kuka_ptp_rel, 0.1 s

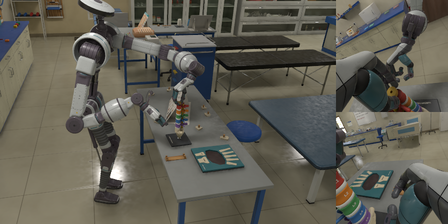R joints -8 20 -5 134 -18 -72 102, 517 -300 176, 66 25 -71, 35 -94 -1, 7, tips 24 39 134, 27 78 136, 9 54 92. L joints 86 4 -80 70 111 -83 -75, 600 -239 314, -1 -1 -100, 74 68 -2, 19, tips 22 -37 153, 34 -76 155, 9 -77 155. Torso joints 562. Base. Camera 606 -2115 1210, -4 89 -46, 100 6 3

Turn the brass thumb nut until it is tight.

R: GRIP(7.3)
L: GRIP(3.8)
